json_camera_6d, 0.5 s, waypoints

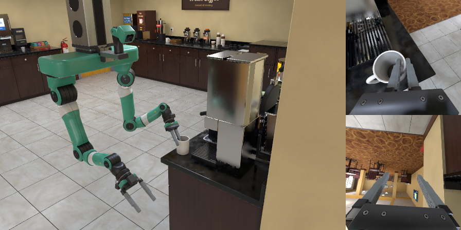R -116 381 1152, 65 70 -29, 64 -31 71, 80. L 37 170 1616, 38 87 -32, -86 21 -46, 13. Base. Camera 862, -1 -92 -39
{"right": {"position": [-0.116, 0.381, 1.152], "rotation": [-0.405, 0.646, 0.647, 0.638, -0.307, 0.706], "gripper": 0.080}, "left": {"position": [0.037, 0.170, 1.616], "rotation": [0.337, -0.449, -0.828, -0.861, 0.209, -0.464], "gripper": 0.013}, "base": [0.000, 0.000, 0.000]}

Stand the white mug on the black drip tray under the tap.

{"right": {"position": [-0.116, 0.381, 1.152], "rotation": [-0.405, 0.646, 0.646, 0.638, -0.306, 0.707], "gripper": 0.080}, "left": {"position": [0.036, 0.132, 1.600], "rotation": [0.338, -0.451, -0.826, -0.861, 0.206, -0.465], "gripper": 0.000}, "base": [0.000, 0.000, 0.000]}
